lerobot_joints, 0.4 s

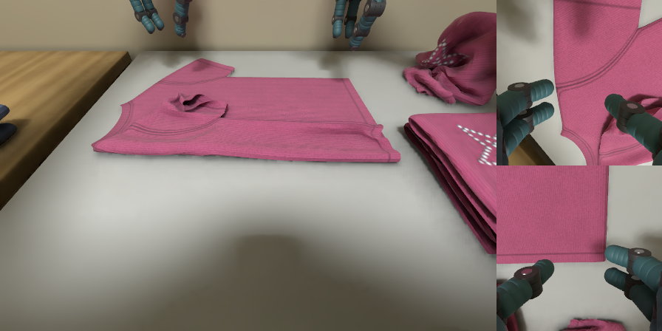R joints 95 43 -83 62 97 -82 39, 590 -175 99, -3 1 -100, 100 -1 -3, 45, tips 0 -31 145, 12 31 146, -12 31 147. L joints 97 34 -83 48 -82 83 -87, 619 146 105, -2 0 -100, -50 -86 1, 45, tips 0 32 145, 12 -30 147, -12 -31 147. Torso joints 469. Base. Head 0 49. Camera 185 0 216, 66 0 -75, 0 -100 0
{"right_j1.pos": 94.9, "right_j2.pos": 43.0, "right_j3.pos": -82.9, "right_j4.pos": 62.1, "right_j5.pos": 97.5, "right_j6.pos": -81.6, "right_j7.pos": 38.9, "right_grip.pos": 36, "right_thumb_x.pos": 0.0, "right_thumb_y.pos": -31.4, "right_thumb_z.pos": 145.4, "right_index_x.pos": 11.5, "right_index_y.pos": 30.7, "right_index_z.pos": 146.3, "right_middle_x.pos": -11.5, "right_middle_y.pos": 30.5, "right_middle_z.pos": 146.7, "left_j1.pos": 97.3, "left_j2.pos": 33.8, "left_j3.pos": -83.3, "left_j4.pos": 47.9, "left_j5.pos": -82.3, "left_j6.pos": 82.9, "left_j7.pos": -86.6, "left_grip.pos": 36, "left_thumb_x.pos": 0.0, "left_thumb_y.pos": 31.8, "left_thumb_z.pos": 145.3, "left_index_x.pos": 11.5, "left_index_y.pos": -30.5, "left_index_z.pos": 146.7, "left_middle_x.pos": -11.5, "left_middle_y.pos": -30.6, "left_middle_z.pos": 146.7, "t1.pos": 468.6, "forward.pos": 0.0, "left.pos": 0.0, "turn_left.pos": 0.0, "pan.pos": -0.1, "tilt.pos": 48.7}

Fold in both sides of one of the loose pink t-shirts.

{"right_j1.pos": 92.9, "right_j2.pos": 47.7, "right_j3.pos": -62.2, "right_j4.pos": 72.9, "right_j5.pos": 83.1, "right_j6.pos": -93.1, "right_j7.pos": 44.9, "right_grip.pos": 36, "right_thumb_x.pos": 0.0, "right_thumb_y.pos": -31.4, "right_thumb_z.pos": 145.5, "right_index_x.pos": 11.5, "right_index_y.pos": 31.0, "right_index_z.pos": 146.4, "right_middle_x.pos": -11.5, "right_middle_y.pos": 31.2, "right_middle_z.pos": 146.4, "left_j1.pos": 103.6, "left_j2.pos": 42.8, "left_j3.pos": -77.8, "left_j4.pos": 62.4, "left_j5.pos": -87.3, "left_j6.pos": 85.3, "left_j7.pos": -78.4, "left_grip.pos": 36, "left_thumb_x.pos": 0.0, "left_thumb_y.pos": 31.9, "left_thumb_z.pos": 145.3, "left_index_x.pos": 11.5, "left_index_y.pos": -31.2, "left_index_z.pos": 146.5, "left_middle_x.pos": -11.5, "left_middle_y.pos": -30.7, "left_middle_z.pos": 146.6, "t1.pos": 423.2, "forward.pos": 0.1, "left.pos": 0.0, "turn_left.pos": 0.0, "pan.pos": 0.1, "tilt.pos": 48.6}
